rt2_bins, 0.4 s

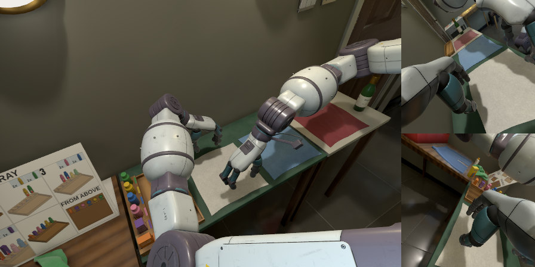R 487 155 90, 0 2 -100, 26 96 2, 64, tips 21 16 153, 30 100 154, 6 100 154. L 693 138 94, 0 -2 -100, 27 96 -2, 64, tips 21 -15 153, 30 -100 155, 6 -100 154. Base. Camera 244 478 718, 58 -41 -70, -65 -75 -10

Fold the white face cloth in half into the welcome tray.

0 132 140 94 128 128 130 117 128 128 128 128 128 128 128 128 128 123 112 93 127 130 131 118 128 128 128 128 128 128 128 128 128 128 128 128
